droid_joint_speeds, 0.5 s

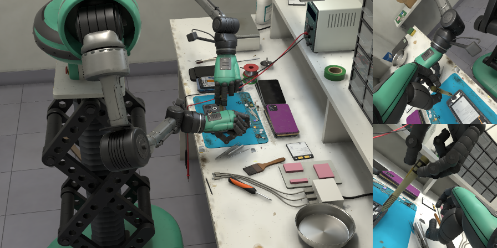R joints 8 40 -67 108 119 62 -80, 399 -95 817, 62 1 -79, 79 2 62, 16, tips 17 25 106, 17 68 107, 6 44 74, -10 41 66, -21 39 60. L joints 66 38 -89 107 84 -52 -37, 354 -4 892, 4 6 -100, 17 98 6, 11, tips 15 -35 124, 24 -60 125, 6 -61 124, -10 -42 57, -22 -41 51. Torso joints 341. Base. Camera 75 -1509 1888, 9 81 -58, 99 -12 -1

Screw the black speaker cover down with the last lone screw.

[0.00, 0.00, 0.00, 0.00, 0.00, 0.00, 0.00, 0.84, 0.000, 0.000, 0.000, 0.000, 0.000, 0.000, 0.000, 0.000, 0.000, 0.000, 0.000, 0.000, 0.000, 0.000, 0.000, 0.00, 0.00, 0.00, 0.00, 0.00, 0.00, 0.00, 1.00, 0.000, -0.014, -0.002, -0.002, 0.007, 0.000, 0.002, 0.006, 0.000, 0.000, 0.001, 0.014, 0.001, 0.003, 0.016, 0.000, 0.000, 0.000, 0.000]
